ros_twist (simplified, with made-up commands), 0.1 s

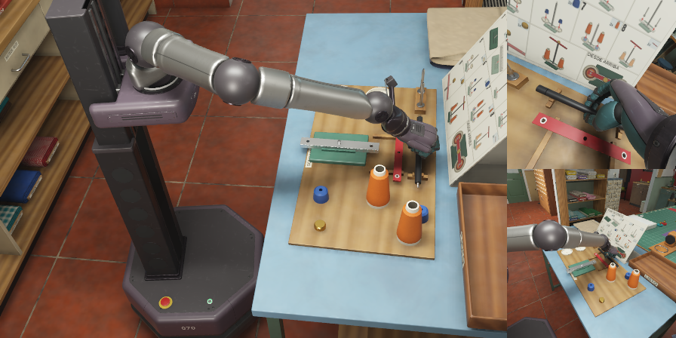R 736 -128 35, 4 27 -96, 98 -17 0, 10, tips 15 34 124, 24 59 125, 6 59 125, -10 41 58, -21 40 53. Base. Camera 465 -1248 1186, -10 68 -73, 99 3 -11

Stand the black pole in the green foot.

twist: {linear: {x: -0.031, y: 0.001, z: 0.137}, angular: {x: -0.31, y: -0.01, z: 0.09}}
gripper: {position: 0.000}
thumb: {thumb_x: 0.000, thumb_y: 0.000, thumb_z: 0.000}
index: {index_x: 0.000, index_y: 0.000, index_z: 0.000}
middle: {middle_x: 0.000, middle_y: 0.000, middle_z: 0.000}
ring: {ring_x: 0.000, ring_y: 0.000, ring_z: 0.000}
little: {little_x: -0.005, little_y: 0.010, little_z: -0.007}
cmd_vel: {linear: {x: 0.000, y: 0.000}, angular: {z: 0.00}}
